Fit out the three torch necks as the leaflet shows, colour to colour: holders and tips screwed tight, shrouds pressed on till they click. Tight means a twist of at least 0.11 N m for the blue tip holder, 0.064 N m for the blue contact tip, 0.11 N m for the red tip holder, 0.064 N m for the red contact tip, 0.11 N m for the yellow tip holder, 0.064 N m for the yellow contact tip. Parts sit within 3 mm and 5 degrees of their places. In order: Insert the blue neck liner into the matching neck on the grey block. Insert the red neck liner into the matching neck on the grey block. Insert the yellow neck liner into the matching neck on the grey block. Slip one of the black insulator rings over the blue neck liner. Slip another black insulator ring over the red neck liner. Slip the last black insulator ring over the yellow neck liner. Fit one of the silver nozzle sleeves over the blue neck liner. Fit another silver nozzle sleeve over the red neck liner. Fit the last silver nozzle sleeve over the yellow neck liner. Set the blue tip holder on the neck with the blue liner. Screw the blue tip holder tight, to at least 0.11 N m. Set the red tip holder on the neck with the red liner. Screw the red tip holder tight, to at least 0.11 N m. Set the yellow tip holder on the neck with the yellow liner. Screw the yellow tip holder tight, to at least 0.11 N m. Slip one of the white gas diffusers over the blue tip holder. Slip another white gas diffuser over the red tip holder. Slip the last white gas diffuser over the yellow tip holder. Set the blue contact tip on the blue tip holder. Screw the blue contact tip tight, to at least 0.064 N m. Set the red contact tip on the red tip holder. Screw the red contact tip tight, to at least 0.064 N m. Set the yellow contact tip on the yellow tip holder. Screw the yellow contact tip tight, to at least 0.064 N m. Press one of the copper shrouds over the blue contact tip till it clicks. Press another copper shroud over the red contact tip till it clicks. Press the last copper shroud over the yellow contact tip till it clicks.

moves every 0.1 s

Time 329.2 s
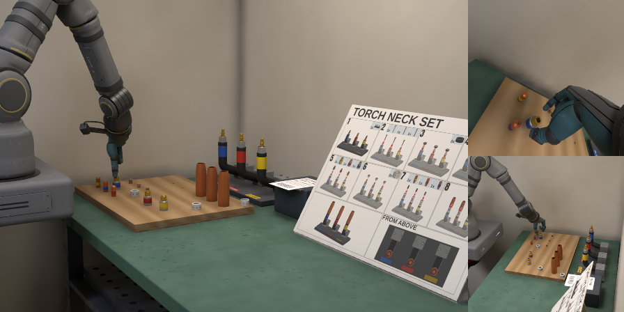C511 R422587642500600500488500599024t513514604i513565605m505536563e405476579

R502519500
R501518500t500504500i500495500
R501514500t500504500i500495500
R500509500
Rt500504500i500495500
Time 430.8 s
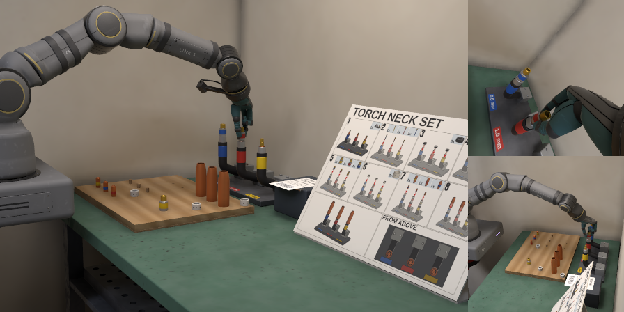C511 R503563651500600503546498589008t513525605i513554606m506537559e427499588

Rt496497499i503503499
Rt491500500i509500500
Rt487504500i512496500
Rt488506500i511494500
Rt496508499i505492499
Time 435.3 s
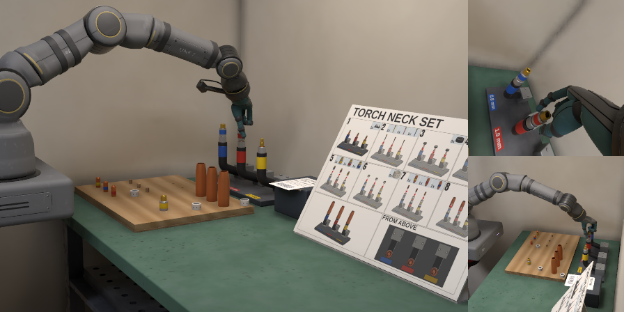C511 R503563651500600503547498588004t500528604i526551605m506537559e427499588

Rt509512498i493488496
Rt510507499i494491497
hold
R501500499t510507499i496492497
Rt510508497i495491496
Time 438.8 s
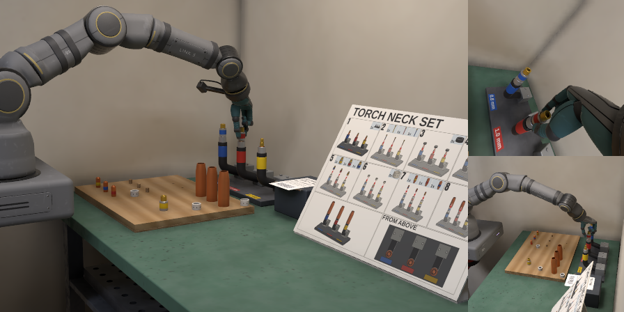C511 R503563651500600503547498588012t513522604i513556605m506537559e427499588

Rt487506500i513495500
Rt491507500i508493500
Rt499509500i501491499
Rt506512499i495489498
Rt510512498i494488496
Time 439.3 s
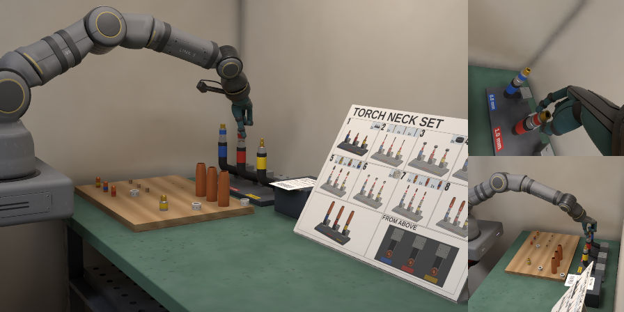C511 R503563651500600503547498588000t502530604i524549605m506537559e427499588

Rt510507499i495491497
Rt510506499
Rt510506498i495492496
Rt510508497i495491496
Rt510509497i494491496
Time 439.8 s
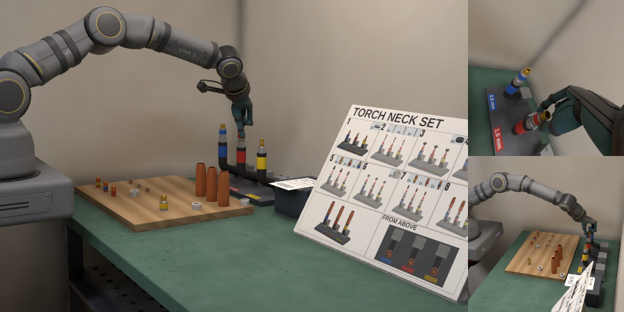C511 R503563651500600503546498589002t505529604i521550606m506537559e427499588

Rt510510497
Rt510511496i496489496
Ri497488496
hold
Rt502499500i498501500
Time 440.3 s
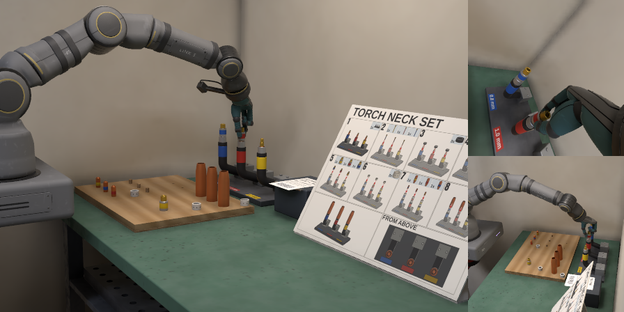C511 R503563651500600503547498589006t513526605i513552606m506537559e427499588

Rt501496500i500504500
Rt500495500i500505500
Rt496497499i503503499
Rt490500500i508500500
Rt487504500i512496500
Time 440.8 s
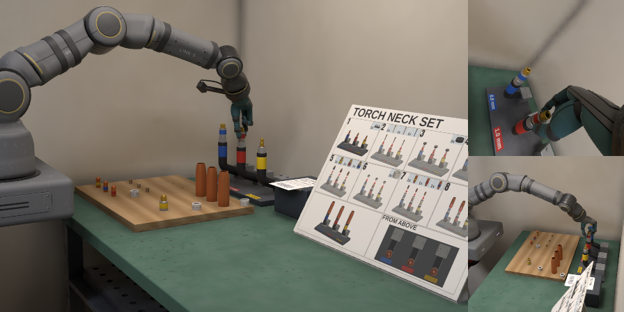C511 R503563651500600503547498588012t510522604i516557605m506537559e427499588

Rt488506500i511494500
Rt496508499i505492499
Rt504511499i498490498
Rt510513498i494487496
Rt511508499i494491497
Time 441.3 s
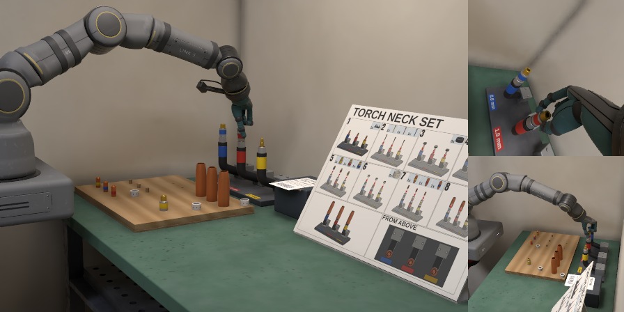C511 R503563651500600503547498588000t503531604i524548605m506537559e427499588

hold
Ri495492497
Rt510508498i495491497
Rt510509497i495491496
Ri495490496
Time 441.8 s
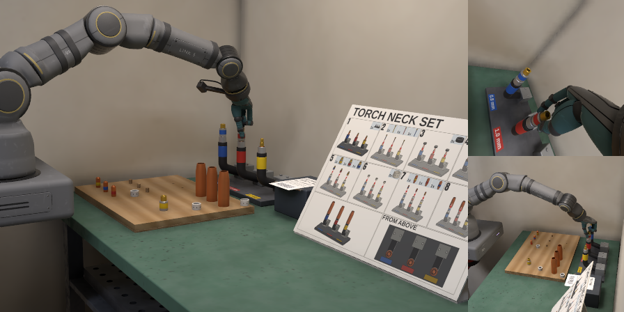C511 R503563651500600503546498589003t506528605i520551606m506537559e427499588

Rt510510496i496489496
Rt509511496i496489496
Rt508512496i498488496
Rt503499500i497501500
Rt502497500i499503500
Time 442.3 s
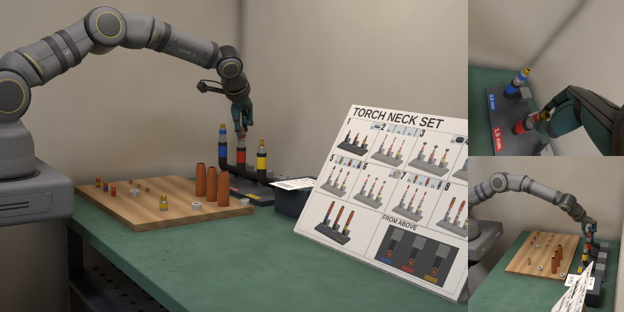C511 R503563651500600503546498589006t513526605i513552606m506537559e427499588

Rt501495500i499505500
R500500500t498497499i501503499
Rt492499500i506501500
Rt487503500i511497500
Rt487506500i512495500
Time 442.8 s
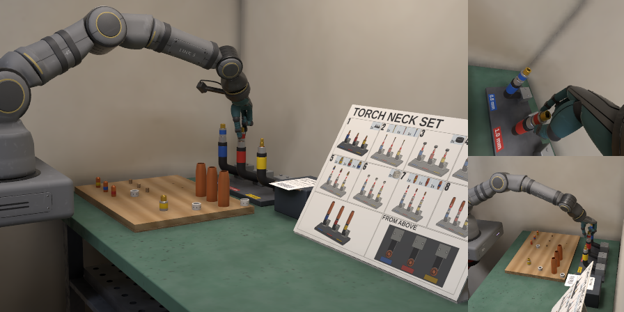C511 R503563651500600503547498588012t507522605i518556606m506537559e427499588

Rt493507499i508493499
Rt501510499i500491498
Rt508512498i495488497
Rt510512499i494488497
Rt510507500i495492498
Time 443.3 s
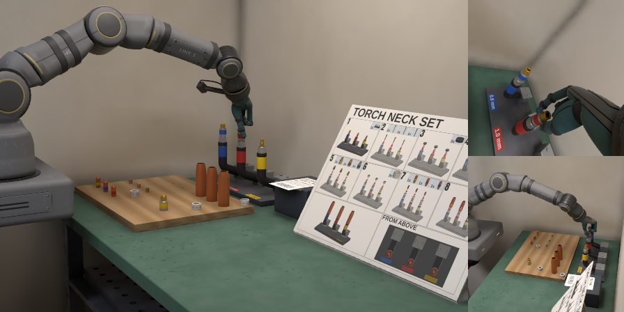C511 R503563651500600503547498588000t502531604i523548605m506537559e427499588

Rt510506499i495492497
Rt511507498
Ri495491496
R500500499t510509497i495491496
Rt510510496i495490496
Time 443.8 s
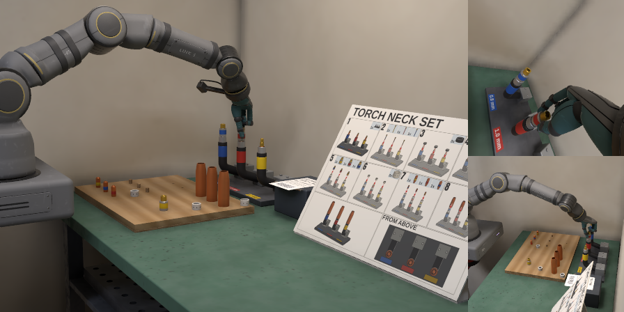C511 R503563651500600503546498589004t506528605i519551606m506537559e427499588

Rt510511496i496489496
hold
hold
Rt503498500i499502500
Rt502495500i499505500
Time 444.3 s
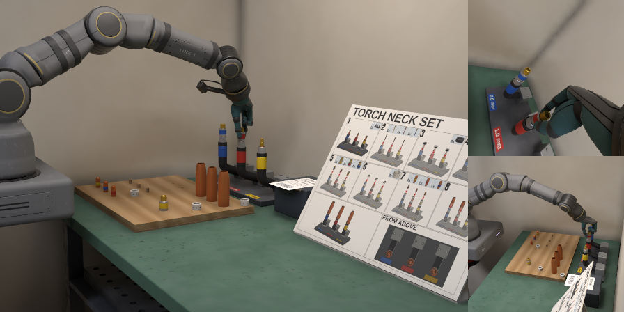C511 R503563651500600503547498588007t513526605i513553606m506537559e427499588

Rt500496499
Rt495498499i504503499
Rt489501500i509499500
Rt487505500i512495500
Rt490507500i509494500
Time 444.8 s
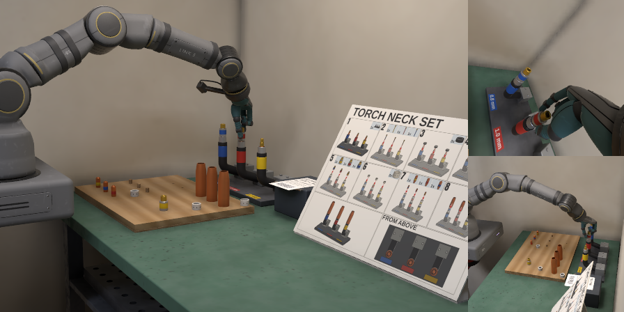C511 R503563651500600503547498588011t505523604i521555606m506537559e427499588

Rt498509500i503492499
Rt506511499i497489497
Rt510512498i494487496
Rt510507499i494491497
Rt510506499
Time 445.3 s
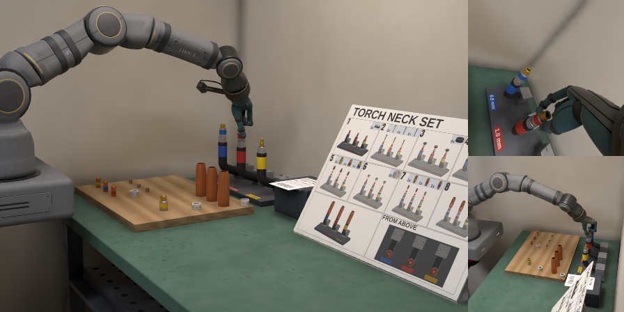C511 R503563651500600503547498588000t503531604i523548605m506537559e427499588

hold
Rt510508497i496491496
Rt510509497i495491496
Rt510510496
Rt510511496i496490496
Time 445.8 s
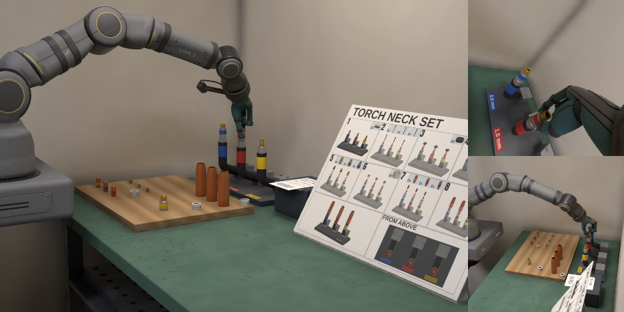C511 R503563651500600503546498589005t508527605i518551606m506537559e427499588

Ri497489496
hold
Rt503499500i498501500
Rt502496500i499504500
Rt501495500i499505500
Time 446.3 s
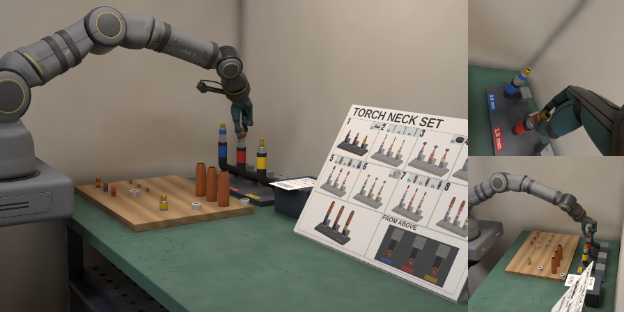C511 R503563651500600503546498589008t513525605i513553606m506537559e427499588

Rt497497500i502503500
Rt491500500i507500500
Rt487504500i512496500
Rt488506500i512494500
Rt494508499i506493499
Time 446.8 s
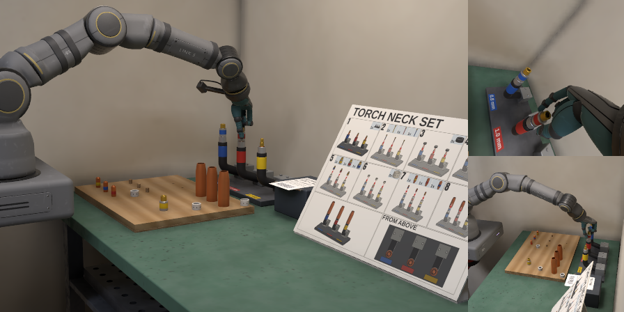C511 R503563651500600503547498588009t502524605i523554606m506537559e427499588

Rt503510499i499491498
Rt509512498i494488497
Rt511508499i494490497
hold
Rt510506499i495492497
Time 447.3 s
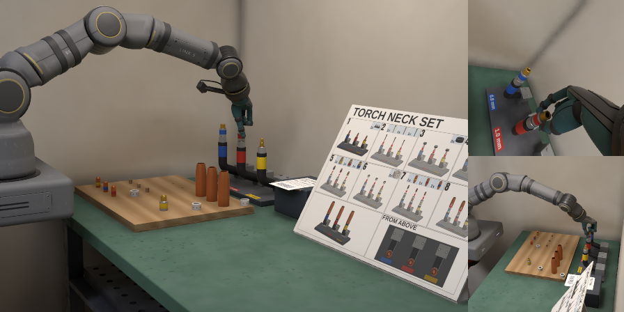C511 R503563651500600503546498589000t504530604i523548605m506537559e427499588

Rt510508498
R500500499t510509497i495491496
Rt510510497i495491496
Rt510510496i495490496
Ri496489496
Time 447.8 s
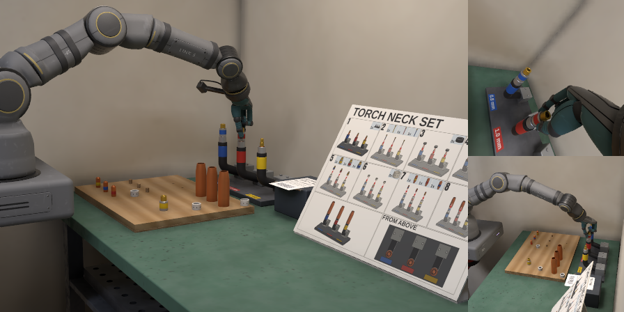C511 R503563651500600503546498589004t507527605i518551606m506537559e427499588

Rt509512496
Rt504500500i498500500
Rt502498500i498503500
Rt501495500i498505500
Rt499496499i500504499
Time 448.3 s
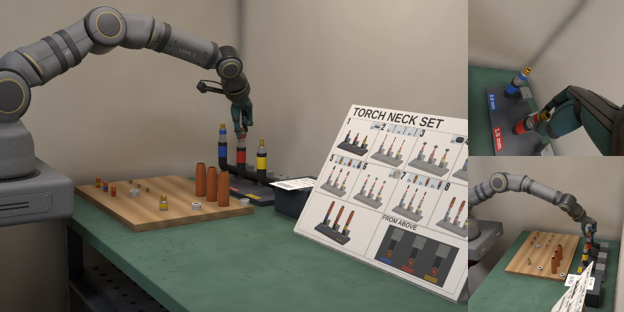C511 R503563651500600503546498589009t513524605i513554606m506537559e427499588

Rt494498499i506502499
Rt489502500i511498500
Rt487506500i512494500
Rt491507500i508493500
Rt499509500i501491499
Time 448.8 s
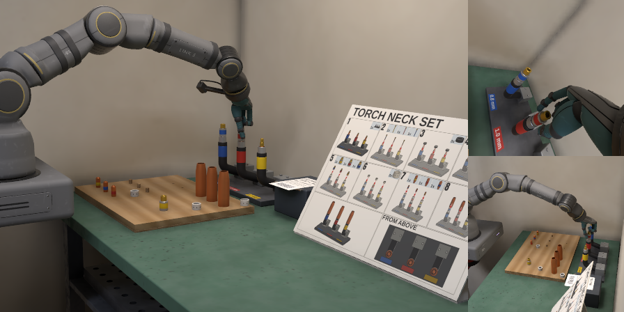C511 R503563651500600503547498588008t502524604i524554606m506537559e427499588

Rt507512499i496489498
Rt510512498i494488496
Rt510507499i495491497
Rt510506499i495492497
hold
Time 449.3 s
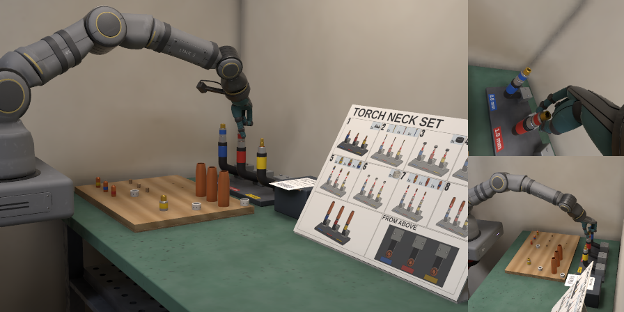C511 R503563651500600503546498589000t503530604i523548606m506537559e427499588

Rt511508497i495491496
Ri495491496
Rt511510496i495490495
Ri495489496
Rt509512496
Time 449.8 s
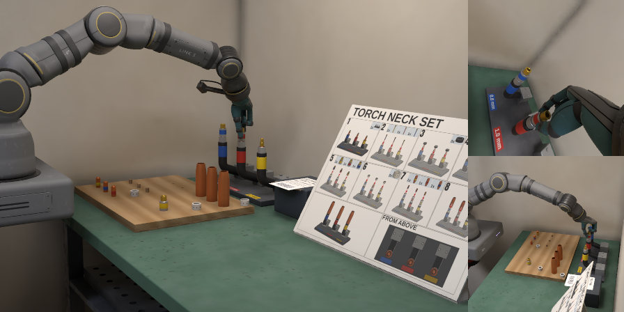C511 R503563651500600503546498589005t509527605i517552606m506537559e427499588

hold
Rt502499500i498501500
Rt501496500i499504500
Rt500495499i499505499
Rt496497499i503503499
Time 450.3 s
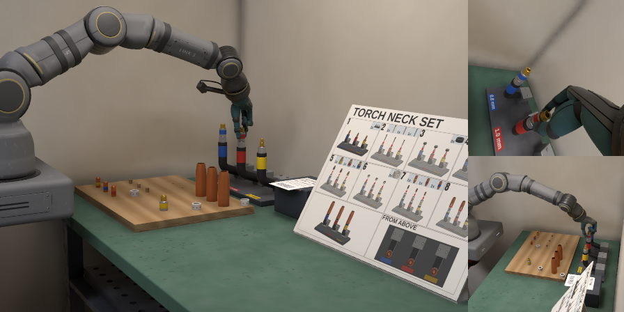C511 R503563651500600503546498589010t514523605i512555606m506537559e427499588

Rt491500500i509500500
Rt487504500i512496500
Rt488506500i511494500
Rt495508500i504492500
Rt504511499i498490498
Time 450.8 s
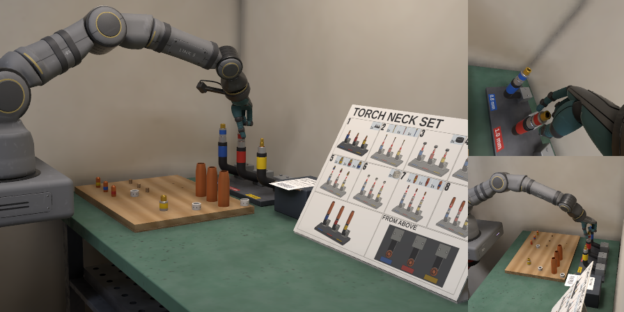C511 R503563651500600503547498588007t500526604i525553605m506537559e427499588

Rt510513499i494487497
Rt511508499i494491497
hold
Rt510507498
Rt510508497i496491496
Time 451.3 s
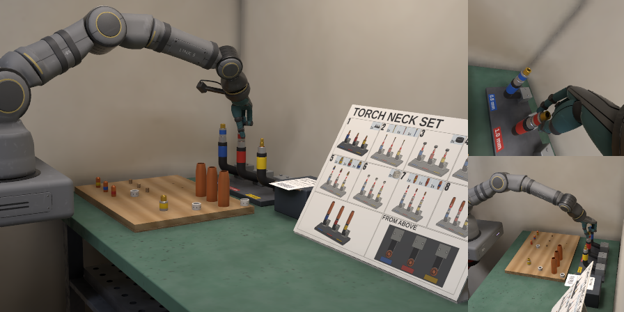C511 R503563651500600503546498589002t504529605i521549606m506537559e427499588

Rt510509497i495491496
Rt510510497
Rt510511496i496489495
Ri497489496
Ri498488496
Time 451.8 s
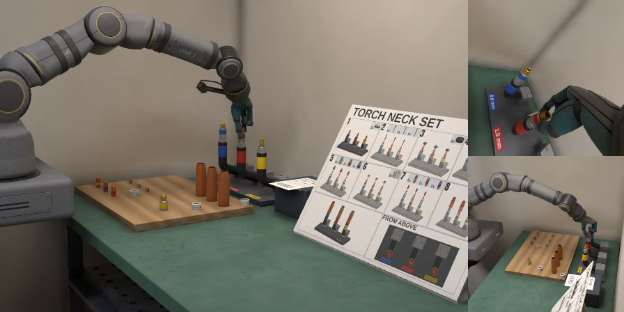C511 R503563651500600503546498589005t510527605i516552606m506537559e427499588

Rt503499500i497500500
Rt502497500i498503500
Rt502495500i499504500
Rt499497499i502503499
Rt493499500i507501500
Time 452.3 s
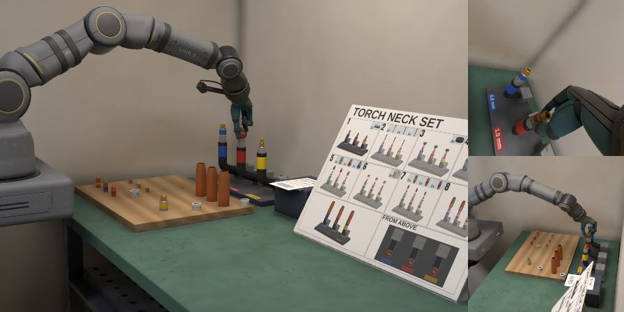C511 R503563651500600503546498589012t514522605i513556606m506537559e427499588

Rt488503500i511498500
Rt487506500i512495500
Rt492507500i507493500
Rt501509499i500491498
Rt508512498i495488497
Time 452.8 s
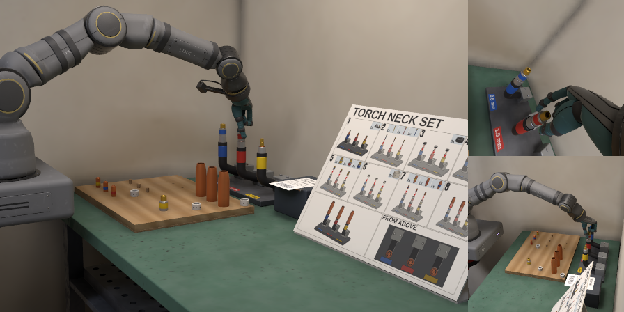C511 R503563651500600503547498588002t500528605i525550605m506537559e427499588

Rt510512498i493488496
Rt510507499i495492497
Ri495492497
Rt510507498
Rt510508497i495491496
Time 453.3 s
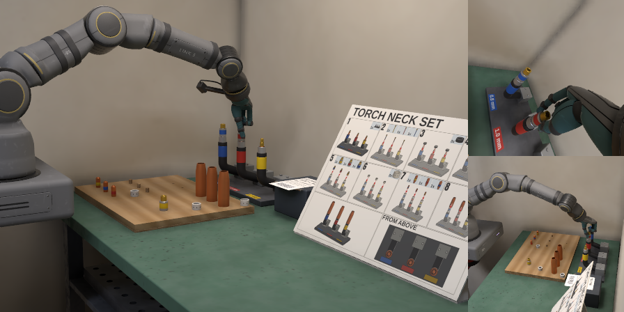C511 R503563651500600503546498589001t504529605i522549606m506537559e427499588

Rt511509497i495491496
R500500499i494490496
Rt510511496
hold
hold
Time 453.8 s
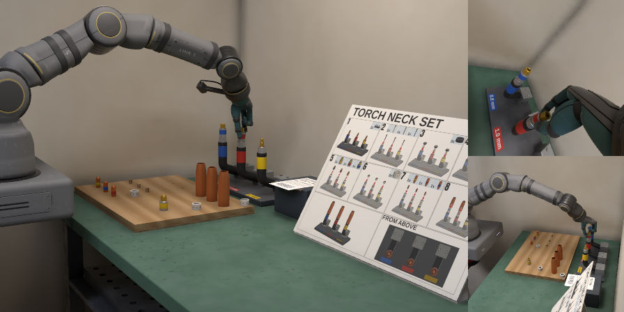C511 R503563651500600503546498589006t511526605i514552606m506537559e427499588

Rt502498500i499502500
Rt501495500i499505500
Rt499495500
Rt495497500i504502500
Rt489501500i509499500
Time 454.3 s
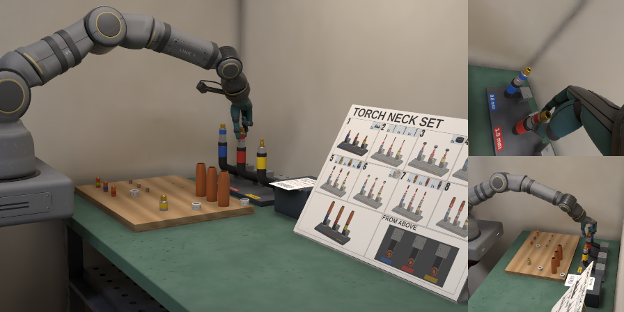C511 R503563651500600503547498588013t513522605i513557606m506537559e427499588

Rt487505500i513495500
Rt490507499i510494499
Rt497509499i503492499
Rt505511499i496489498
Rt509512499i493487497
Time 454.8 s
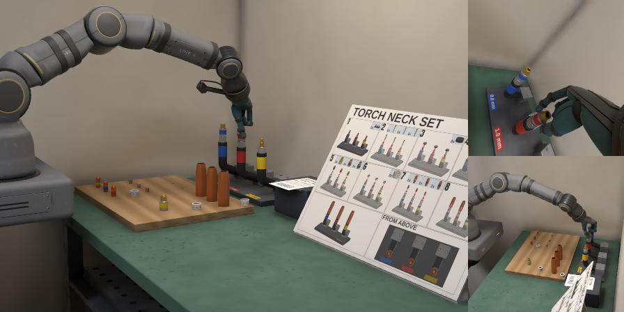C511 R503563651500600503547498588000t501530604i524549605m506537559e427499588

Rt511507499i495491497
Ri495492497
hold
Rt510508498i495491496
Rt510509497i495491496
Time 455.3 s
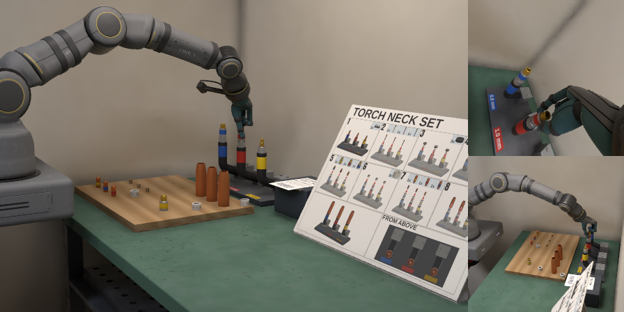C511 R503563651500600503546498589002t505529605i521550606m506537559e427499588

Rt510510496
Rt510511496i496489496
Ri497488496
hold
Rt503499500i498501500
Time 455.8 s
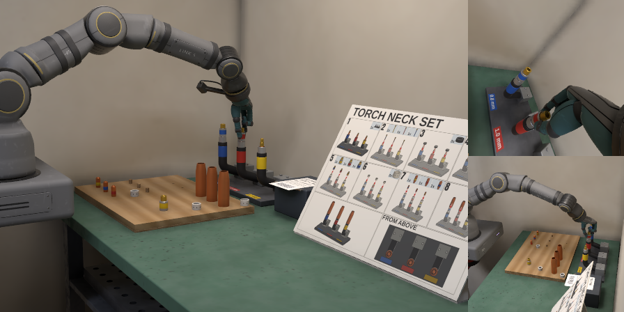C511 R503563651500600503546498589006t513526605i514553606m506537559e427499588

Rt502496499i499504499
Rt501495499i499504499
Rt497497499i502503499
Rt491499500i507500500
Rt487504500i512497500
